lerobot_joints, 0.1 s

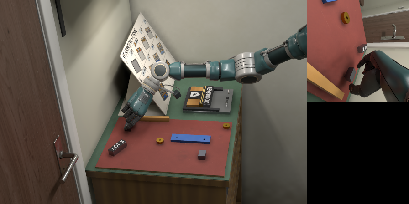R joints 48 27 -26 54 73 -55 -104, 750 -220 39, 64 -9 -76, 13 99 -1, 32, tips 15 15 124, 15 79 125, 7 44 74, -10 40 66, -21 40 59. Torso joints 737. Base. Camera 476 1349 1096, 9 -85 -52, -99 -6 -9
{"j1.pos": 47.6, "j2.pos": 26.5, "j3.pos": -25.8, "j4.pos": 53.9, "j5.pos": 73.1, "j6.pos": -55.3, "j7.pos": -104.2, "grip.pos": 33, "thumb_x.pos": 15.1, "thumb_y.pos": 14.5, "thumb_z.pos": 123.9, "index_x.pos": 14.8, "index_y.pos": 78.6, "index_z.pos": 125.3, "middle_x.pos": 6.7, "middle_y.pos": 43.9, "middle_z.pos": 73.8, "ring_x.pos": -10.2, "ring_y.pos": 39.9, "ring_z.pos": 65.9, "little_x.pos": -21.3, "little_y.pos": 39.6, "little_z.pos": 59.1, "t1.pos": 736.8, "forward.pos": 0.0, "left.pos": 0.0, "turn_left.pos": 0.0}

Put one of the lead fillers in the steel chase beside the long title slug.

{"j1.pos": 47.3, "j2.pos": 26.1, "j3.pos": -25.7, "j4.pos": 52.9, "j5.pos": 73.4, "j6.pos": -54.6, "j7.pos": -105.5, "grip.pos": 28, "thumb_x.pos": 15.2, "thumb_y.pos": 17.4, "thumb_z.pos": 123.9, "index_x.pos": 14.8, "index_y.pos": 73.7, "index_z.pos": 125.3, "middle_x.pos": 6.7, "middle_y.pos": 43.9, "middle_z.pos": 73.9, "ring_x.pos": -10.3, "ring_y.pos": 39.9, "ring_z.pos": 66.0, "little_x.pos": -21.1, "little_y.pos": 39.6, "little_z.pos": 59.1, "t1.pos": 736.8, "forward.pos": -0.1, "left.pos": 0.0, "turn_left.pos": 0.0}
